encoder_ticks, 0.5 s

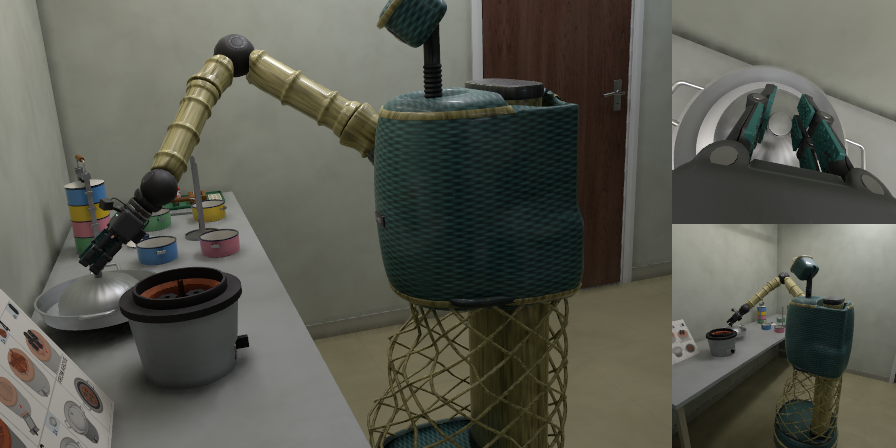R joints 130 27 36 109 50 38 103, 878 -119 162, 76 7 -65, 9 -100 0, 31. Torso joints 541. Base. Camera 686 1503 639, -23 -93 -27, -96 26 -8
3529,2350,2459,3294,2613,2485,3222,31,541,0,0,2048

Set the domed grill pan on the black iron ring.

3643,2300,2481,3312,2787,2495,3150,21,541,0,0,2048
